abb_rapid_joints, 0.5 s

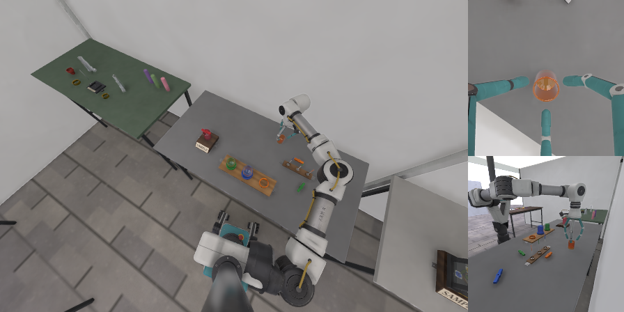R joints 106 16 -102 61 102 -86 -46, 759 -105 71, 0 0 -100, 0 100 0, 59, tips 0 -36 200, 31 18 200, -31 18 200. Torso joints 262. Base. Camera 138 15 943, 40 14 -91, 33 -95 0
MoveAbsJ [105.6,15.9,-101.7,60.9,101.7,-86.3,-46.2], vmax, fine, tool0;
g_MoveTo 58.9;
Set_thumb [0.0,-35.9,199.5];
Set_index [31.0,17.8,199.7];
Set_middle [-31.1,18.2,199.8];
Set_torso [261.7];
Set_base [0.0,0.0,0.0];

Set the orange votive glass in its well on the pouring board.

MoveAbsJ [103.2,16.2,-101.9,61.5,100.1,-84.2,-45.8], vmax, fine, tool0;
g_MoveTo 48.2;
Set_thumb [0.0,-30.5,199.5];
Set_index [26.0,14.8,199.7];
Set_middle [-26.0,15.2,199.8];
Set_base [-0.1,0.1,0.0];
